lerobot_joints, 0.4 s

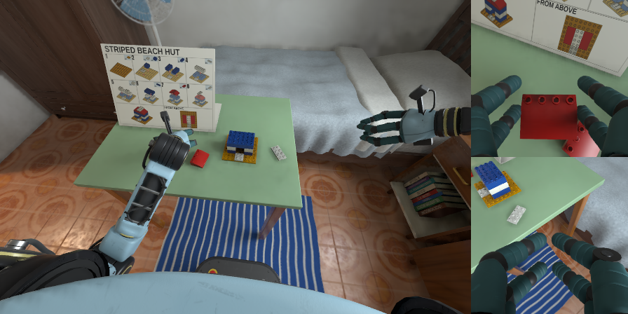R joints 17 50 9 103 86 -86 52, 515 -317 904, 45 59 -67, 79 -61 0, 4, tips 19 -10 131, 19 10 131, -19 11 131, -19 -11 131. L joints 2 16 -18 131 -20 -93 132, 489 252 814, 69 34 -64, 43 -90 -1, 58, tips 19 37 131, 19 -37 131, -19 -39 131, -19 38 131. Torso joints 571. Base. Camera 124 8 1261, 58 7 -81, 12 -99 0
{"right_j1.pos": 17.3, "right_j2.pos": 50.1, "right_j3.pos": 9.0, "right_j4.pos": 103.5, "right_j5.pos": 86.3, "right_j6.pos": -86.3, "right_j7.pos": 51.8, "right_grip.pos": 4, "right_thumb_x.pos": 18.6, "right_thumb_y.pos": -10.5, "right_thumb_z.pos": 131.1, "right_index_x.pos": 18.6, "right_index_y.pos": 10.1, "right_index_z.pos": 130.8, "right_middle_x.pos": -18.6, "right_middle_y.pos": 10.6, "right_middle_z.pos": 131.0, "right_ring_x.pos": -18.6, "right_ring_y.pos": -10.5, "right_ring_z.pos": 131.3, "left_j1.pos": 2.4, "left_j2.pos": 16.1, "left_j3.pos": -18.4, "left_j4.pos": 131.4, "left_j5.pos": -19.8, "left_j6.pos": -92.9, "left_j7.pos": 131.8, "left_grip.pos": 52, "left_thumb_x.pos": 18.6, "left_thumb_y.pos": 36.8, "left_thumb_z.pos": 131.3, "left_index_x.pos": 18.6, "left_index_y.pos": -37.0, "left_index_z.pos": 131.2, "left_middle_x.pos": -18.6, "left_middle_y.pos": -38.6, "left_middle_z.pos": 131.3, "left_ring_x.pos": -18.6, "left_ring_y.pos": 37.7, "left_ring_z.pos": 130.9, "t1.pos": 571.3, "forward.pos": 0.0, "left.pos": 0.0, "turn_left.pos": 0.0}

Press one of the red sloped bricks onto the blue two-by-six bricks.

{"right_j1.pos": 17.2, "right_j2.pos": 50.1, "right_j3.pos": 9.0, "right_j4.pos": 103.5, "right_j5.pos": 86.3, "right_j6.pos": -86.2, "right_j7.pos": 51.8, "right_grip.pos": 4, "right_thumb_x.pos": 18.6, "right_thumb_y.pos": -10.5, "right_thumb_z.pos": 131.5, "right_index_x.pos": 18.6, "right_index_y.pos": 10.4, "right_index_z.pos": 131.0, "right_middle_x.pos": -18.6, "right_middle_y.pos": 10.6, "right_middle_z.pos": 131.0, "right_ring_x.pos": -18.6, "right_ring_y.pos": -11.2, "right_ring_z.pos": 131.4, "left_j1.pos": 4.8, "left_j2.pos": 20.3, "left_j3.pos": -14.9, "left_j4.pos": 135.0, "left_j5.pos": -1.0, "left_j6.pos": -88.4, "left_j7.pos": 118.2, "left_grip.pos": 52, "left_thumb_x.pos": 18.6, "left_thumb_y.pos": 37.1, "left_thumb_z.pos": 131.5, "left_index_x.pos": 18.6, "left_index_y.pos": -36.9, "left_index_z.pos": 131.6, "left_middle_x.pos": -18.6, "left_middle_y.pos": -32.7, "left_middle_z.pos": 130.8, "left_ring_x.pos": -18.6, "left_ring_y.pos": 33.1, "left_ring_z.pos": 130.3, "t1.pos": 572.0, "forward.pos": -0.1, "left.pos": 0.1, "turn_left.pos": 0.0}
